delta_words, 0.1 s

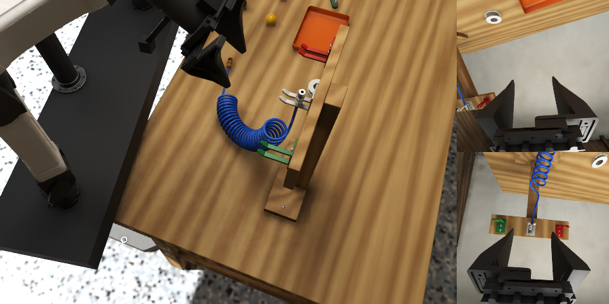R -3 522 429, 76 58 -28, 35 0 94, 75. L 117 667 811, 87 25 -42, 46 -14 87, 75. Camera 890, -1 89 45, 100 2 0

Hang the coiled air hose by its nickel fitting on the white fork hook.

done
